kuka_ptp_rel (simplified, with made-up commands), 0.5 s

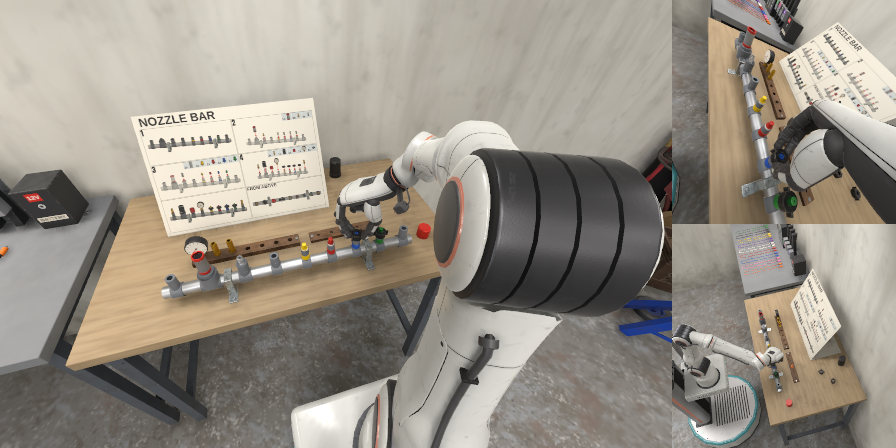R joints 25 3 116 24 69 -116, 523 -71 126, 0 0 -100, 65 76 0, 21, tips 21 43 176, 34 85 178, 9 86 177, -14 61 79, -31 59 72. Torso joints 430. Base. Camera 20 133 681, 69 -20 -70, -28 -96 0

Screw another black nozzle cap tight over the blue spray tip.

PTP_REL {A1 -0.04, A2 0.72, A3 0.87, A4 1.17, A5 -1.44, A6 -0.80}
GRIP(6.6)
